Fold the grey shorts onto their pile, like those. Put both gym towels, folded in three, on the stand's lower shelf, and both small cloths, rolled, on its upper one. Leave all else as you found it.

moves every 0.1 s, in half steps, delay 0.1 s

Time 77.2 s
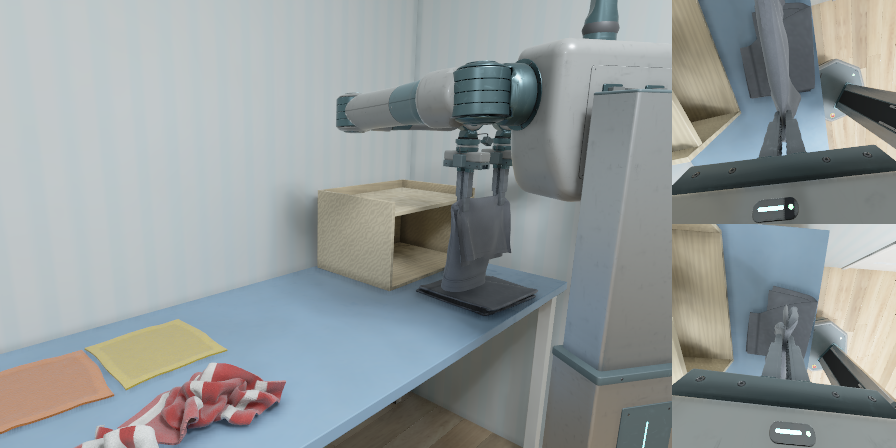C512 R631565628500600500565500424008e715495619 L594565597499600500564500424007e512495579

hold
hold
hold
hold
hold
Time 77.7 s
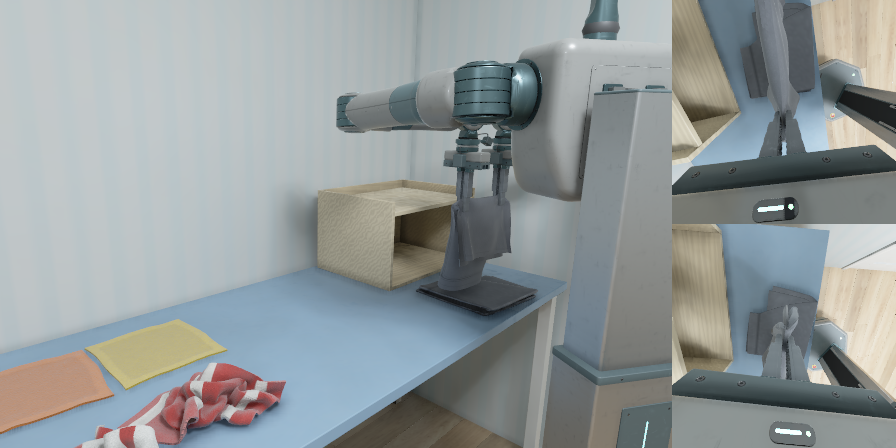C512 R631565628500600500565500424008e715495619 L594565597499600500564500424007e512495579

hold
hold
hold
hold
hold
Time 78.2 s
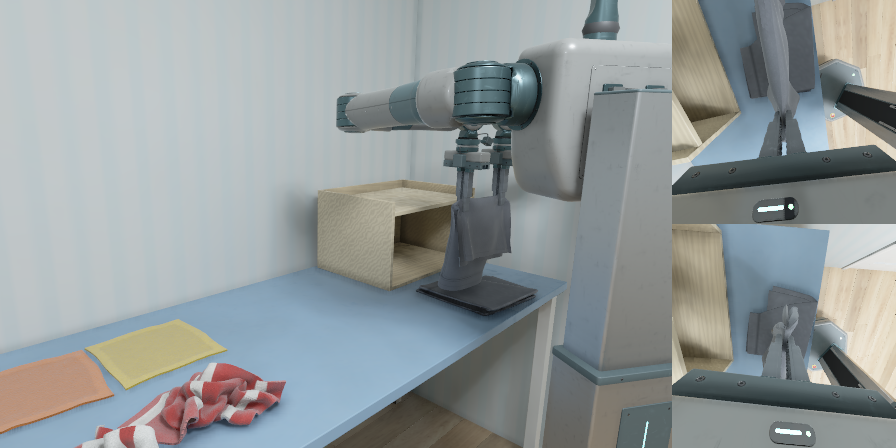C512 R631565628500600500565500424008e715495619 L594565597499600500564500424007e512495579

hold
hold
hold
hold
hold
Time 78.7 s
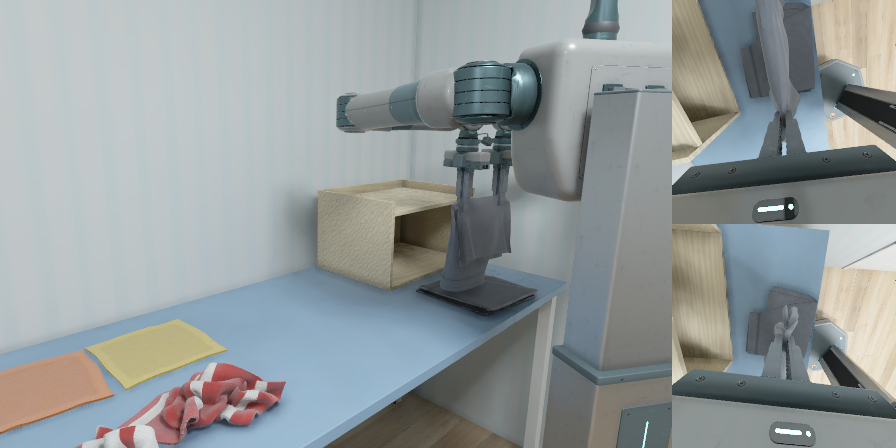C512 R631565628500600500565500424008e715495619 L594565597499600500564500424007e512495579

hold
hold
hold
hold
hold
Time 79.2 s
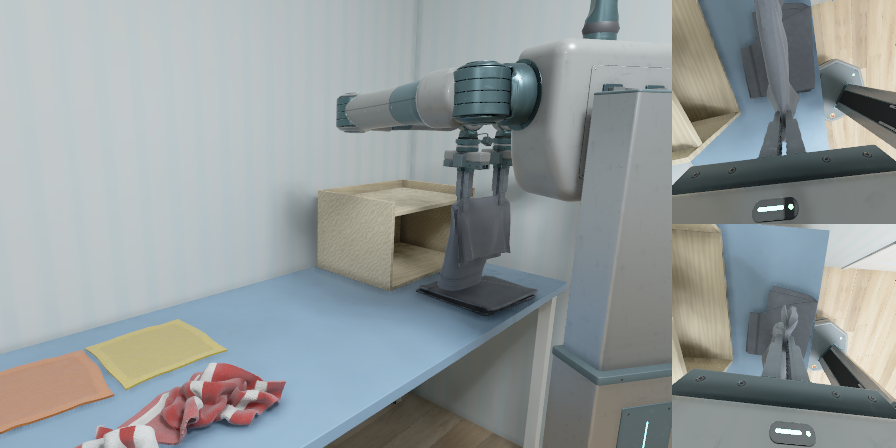C512 R631565628500600500565500424008e715495619 L594565597499600500564500424007e512495579

hold
hold
hold
hold
hold
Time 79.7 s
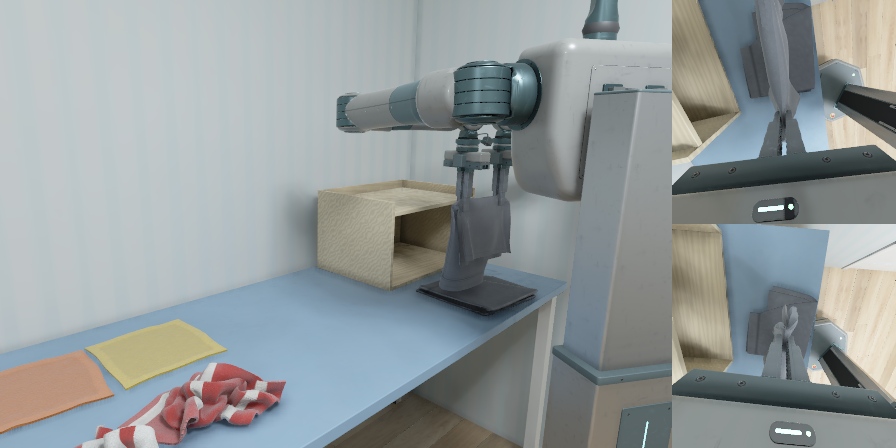C512 R631565628500600500565500424008e715495619 L594565597499600500564500424007e512495579

hold
hold
hold
hold
hold
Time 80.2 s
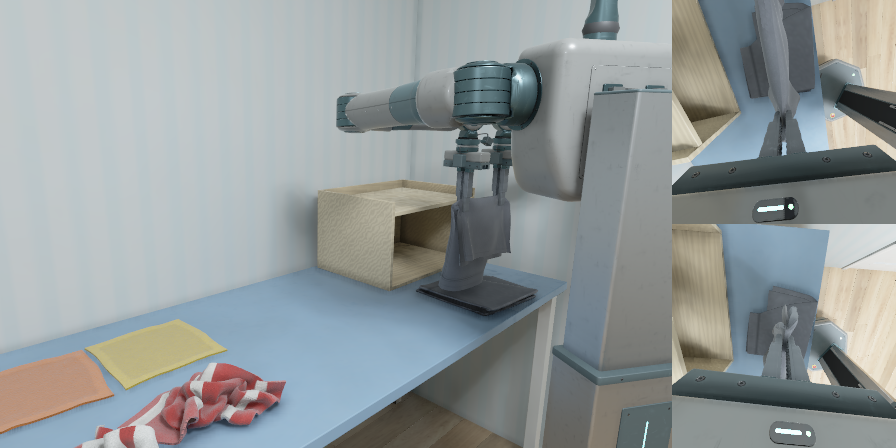C512 R631565628500600500565500424008e715495619 L594565597499600500564500424007e512495579

hold
hold
hold
hold
hold
hold
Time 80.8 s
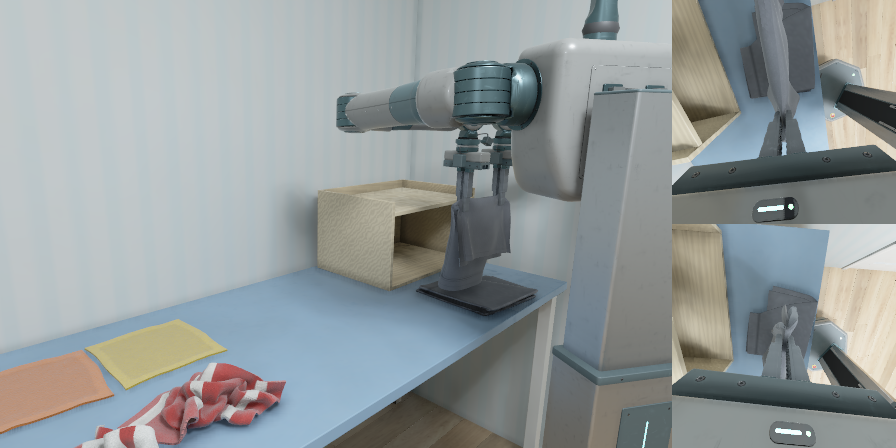C512 R631565628500600500565500424008e715495619 L594565597499600500564500424007e512495579

hold
hold
hold
hold
hold
hold
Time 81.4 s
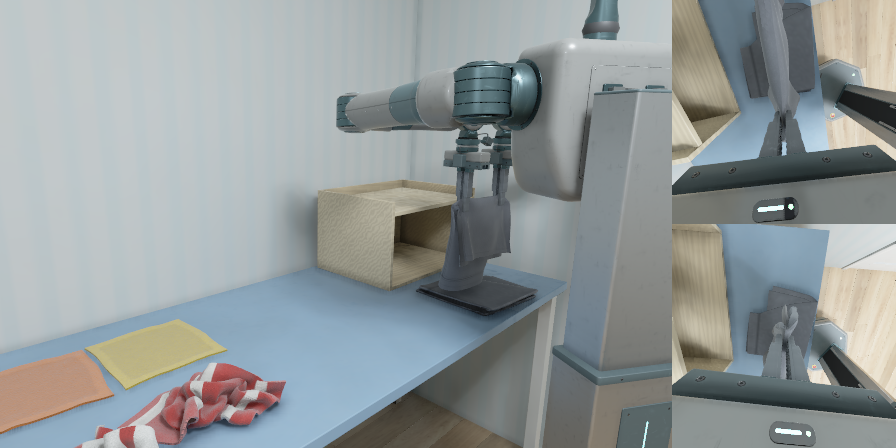C512 R631565628500600500565500424008e715495619 L594565597499600500564500424007e512495579

hold
R493498518502500501500 L492498517502500501500
R486498537 L486498537
R480498553503500502500 L480500553503500502500
R477500558504500501500 L478500559
R478500559506500502500 L477500558503500502500
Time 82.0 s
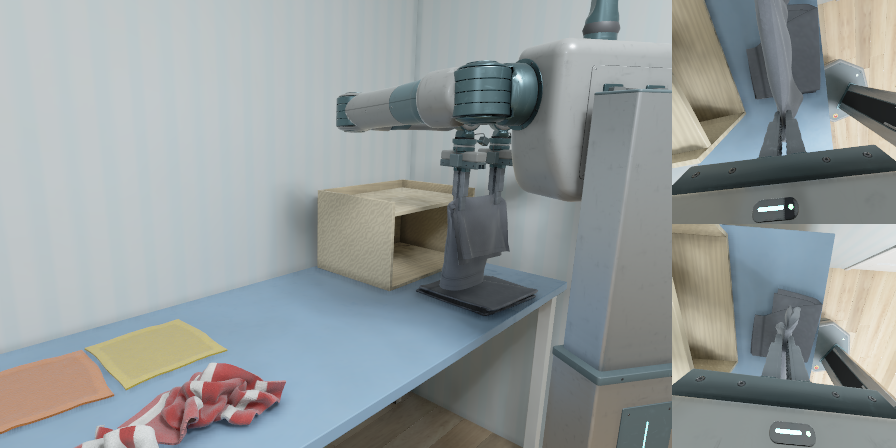C512 R629566634499600500565501424008e713495619 L592566603499600501565502424007e511494579

R478498559 L477498558503500502500
R478498559505502504500 L477498558505500504500
R477498558505500504500 L478498559
R478500559505500504500 L477500558505500504500
R477500558506500502500 L477500558506502502500
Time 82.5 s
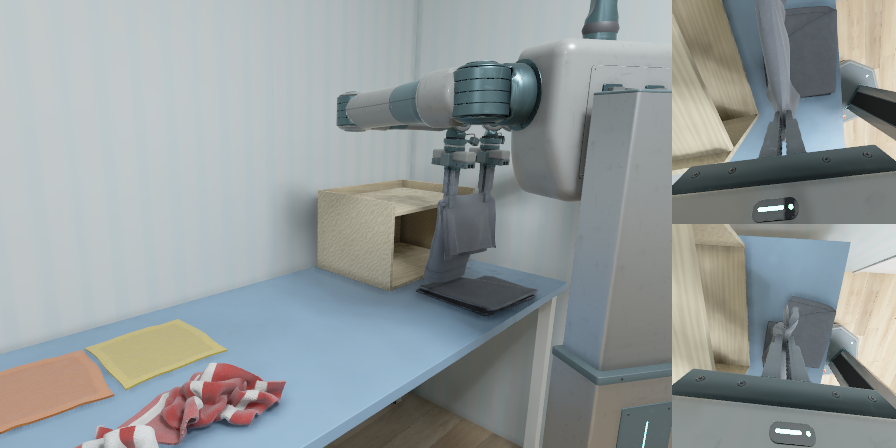C512 R624566647497600503565504424008e708496620 L587566616497600503565504424007e512494579

R474502558507502503500 L473502556507502503500
R471504556509502505500e465502505 L471504556506500505500
R466508552508500506500e466504504 L466508552508500506500
R466512549509500507500 L464512548508500506500
R468524541509500507500 L468524541509500507500
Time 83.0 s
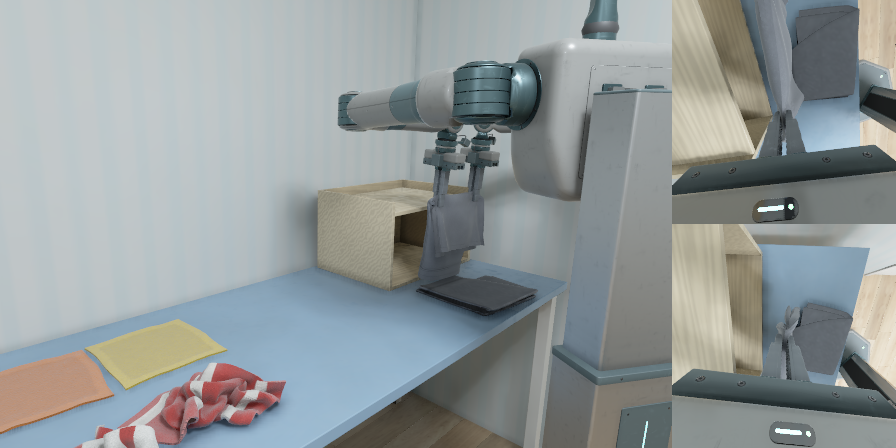C512 R618568659494600507564509424008e701496621 L581568628494600507564509424007e513494580

R475534528509500507500 L473536530509500507500
R488546511509500507500 L487546513509500507500
R502552497508500506500 L501552496508500506500
R514552483508500506500 L515552481508500506500
R522548476508500506500 L521548473508502506500
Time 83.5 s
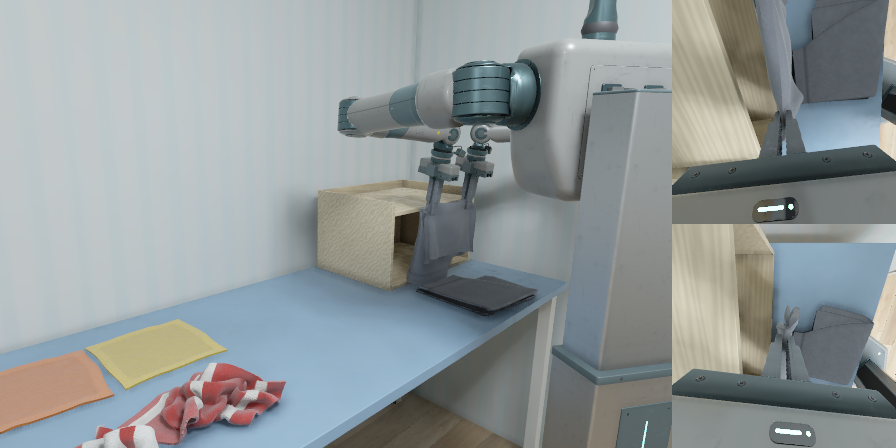C512 R614576663489599512564516425008e699501621 L577576633489599512564516425007e513497579

R525546469508500506500 L525546469508500506500
R527544466506500505500 L526544467506500505500
R527544466506500505500 L527544466506500505500e518524507
R526542467506500505500 L526542467506500505500
R519530477 L519528477
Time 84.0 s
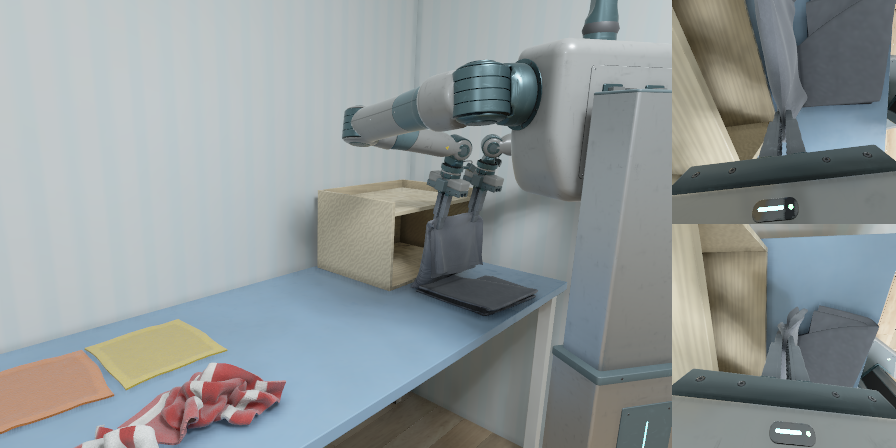C512 R619586657485597517563523425008e708508618 L583586627485597517563522425007e516503580

R511514486 L511514486
hold
hold
hold
hold
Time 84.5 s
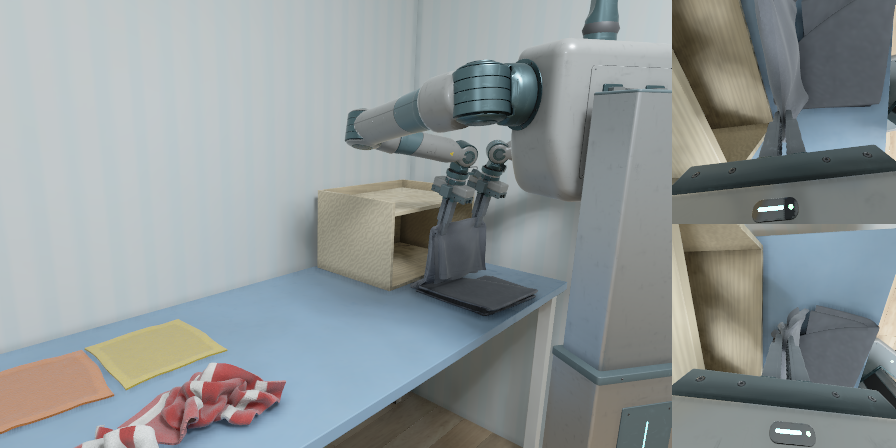C512 R621589655484597519562524426008e712511617 L585589625484597518563524426007e518505581

hold
hold
L498498496
hold
hold
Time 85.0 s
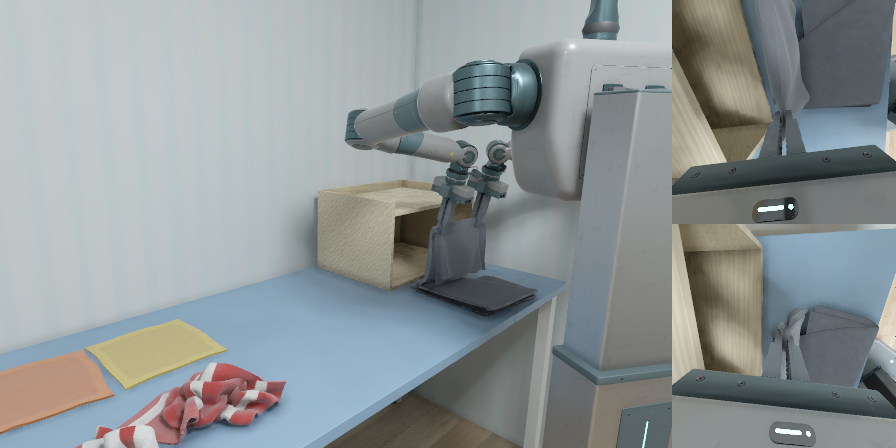C512 R621589655484597518562524426008e712511617 L585589625484597518563524426007e518505581

hold
hold
hold
hold
hold
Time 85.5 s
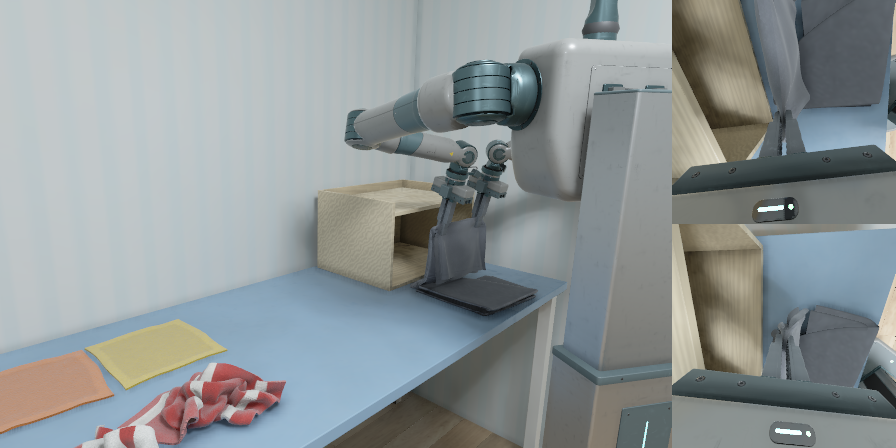C512 R621589655484597518562524426008e712511617 L584589625484597518563524426007e518506581

hold
R507512488503500502500e507502498 L507512488505500504500
R515526481506500505500e523514490 L516526480508500506500
R522538472508500506500 L522538472509502507500
R528540468509500507500 L525540469509502507500
